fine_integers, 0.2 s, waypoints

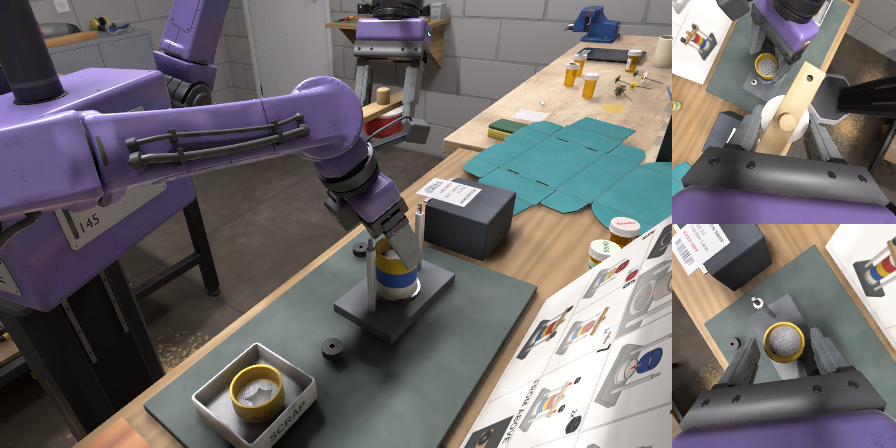R 550 53 112, 28 34 -90, 76 -65 0, 72. L 502 172 242, 0 -41 -91, -100 1 0, 57. Base. Camera 685 -425 457, -35 77 -54, 92 38 -6
54980,5314,11162,-26161,-12133,-6090,7177,50163,17181,24211,19772,-19919,4290,5697,0,0,0

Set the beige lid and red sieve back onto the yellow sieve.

54671,4637,16059,-25969,-13123,-5901,7177,50110,17200,24261,19780,-19920,4300,4904,2,0,1
